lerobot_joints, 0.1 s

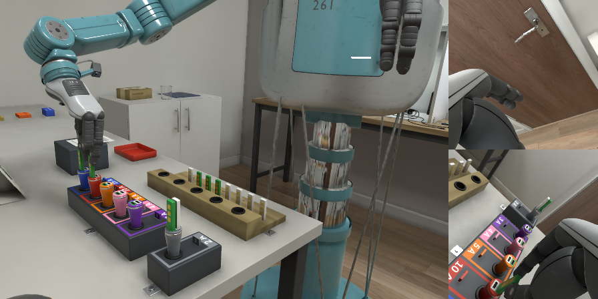R joints 42 47 -37 60 94 -69 -77, 502 -371 122, 0 1 -100, 40 92 1, 3, tips 16 34 124, 16 59 126, 7 45 63. L joints 72 31 -72 121 39 -99 77, 464 92 310, 0 0 -100, -100 0 0, 96, tips 15 12 123, 21 -106 124, 4 -106 125. Torso joints 360. Base. Camera 947 70 313, -89 -36 -28, -39 92 4
{"right_j1.pos": 42.1, "right_j2.pos": 46.7, "right_j3.pos": -37.2, "right_j4.pos": 59.7, "right_j5.pos": 94.0, "right_j6.pos": -68.7, "right_j7.pos": -76.9, "right_grip.pos": 3, "right_thumb_x.pos": 15.7, "right_thumb_y.pos": 33.5, "right_thumb_z.pos": 123.9, "right_index_x.pos": 15.7, "right_index_y.pos": 58.9, "right_index_z.pos": 126.0, "right_middle_x.pos": 6.6, "right_middle_y.pos": 44.8, "right_middle_z.pos": 63.4, "left_j1.pos": 72.1, "left_j2.pos": 31.4, "left_j3.pos": -71.6, "left_j4.pos": 120.8, "left_j5.pos": 38.7, "left_j6.pos": -98.5, "left_j7.pos": 76.7, "left_grip.pos": 100, "left_thumb_x.pos": 15.2, "left_thumb_y.pos": 12.0, "left_thumb_z.pos": 123.1, "left_index_x.pos": 21.2, "left_index_y.pos": -105.7, "left_index_z.pos": 124.2, "left_middle_x.pos": 4.1, "left_middle_y.pos": -106.2, "left_middle_z.pos": 125.3, "t1.pos": 359.6, "forward.pos": 0.0, "left.pos": 0.0, "turn_left.pos": 0.0}

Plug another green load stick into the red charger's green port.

{"right_j1.pos": 42.1, "right_j2.pos": 47.1, "right_j3.pos": -37.1, "right_j4.pos": 60.6, "right_j5.pos": 94.0, "right_j6.pos": -69.0, "right_j7.pos": -76.2, "right_grip.pos": 7, "right_thumb_x.pos": 16.1, "right_thumb_y.pos": 31.0, "right_thumb_z.pos": 123.4, "right_index_x.pos": 15.2, "right_index_y.pos": 61.9, "right_index_z.pos": 125.4, "right_middle_x.pos": 6.6, "right_middle_y.pos": 44.7, "right_middle_z.pos": 63.5, "left_j1.pos": 72.1, "left_j2.pos": 31.4, "left_j3.pos": -71.6, "left_j4.pos": 120.8, "left_j5.pos": 38.6, "left_j6.pos": -98.5, "left_j7.pos": 76.7, "left_grip.pos": 100, "left_thumb_x.pos": 15.2, "left_thumb_y.pos": 12.0, "left_thumb_z.pos": 123.1, "left_index_x.pos": 21.2, "left_index_y.pos": -105.7, "left_index_z.pos": 124.2, "left_middle_x.pos": 4.1, "left_middle_y.pos": -106.2, "left_middle_z.pos": 125.3, "t1.pos": 359.8, "forward.pos": -0.1, "left.pos": 0.1, "turn_left.pos": 0.0}
